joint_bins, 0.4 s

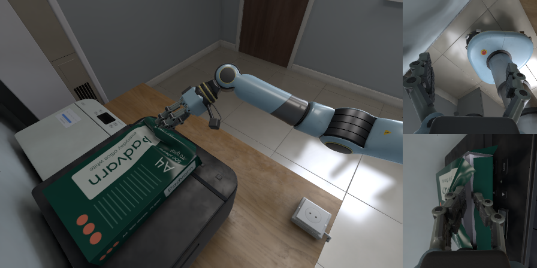R joints 52 46 49 77 -63 23, 690 -586 1062, 84 29 -46, -35 -36 -87, 13. L joints -12 0 125 0 -111 0, 283 241 759, 0 0 -100, 0 -100 0, 104. Torso joints 440. Camera 586 -201 1471, -1 -65 -76, -100 6 -4

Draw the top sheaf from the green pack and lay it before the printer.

132 125 128 122 127 131 33 128 128 128 129 128 128 255 128
